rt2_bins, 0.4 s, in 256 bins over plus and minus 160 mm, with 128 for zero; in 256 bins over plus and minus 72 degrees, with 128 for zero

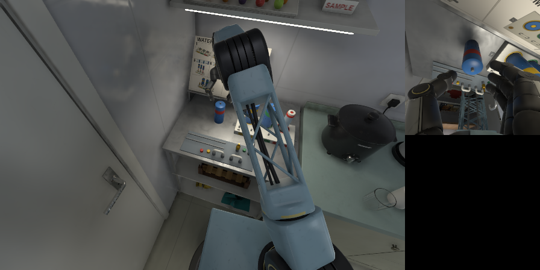R 766 318 980, -27 -12 -96, 29 -96 3, 69, tips 0 -47 176, 30 45 178, 0 46 178, -30 45 178. Base. Camera 12 222 1673, 57 15 -81, 25 -97 0

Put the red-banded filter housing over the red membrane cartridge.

0 128 128 125 129 133 128 138 128 128 128 128 128 128 128 128 128 128 128 128 128 128 128
